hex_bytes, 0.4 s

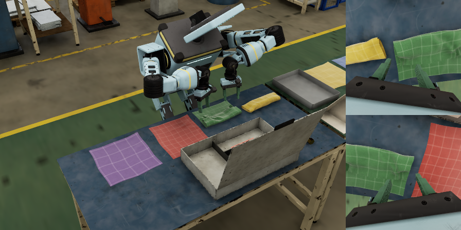R 164 1186 1622, 10 98 -16, -58 -8 -81, 65. L 330 1187 1721, 11 98 -16, -99 9 -13, 65. Base. Camera 1272, -1 61 80, 100 1 0

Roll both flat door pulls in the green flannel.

89282B7E285B7844E95778987F37DD7AA793B1B57D800800800
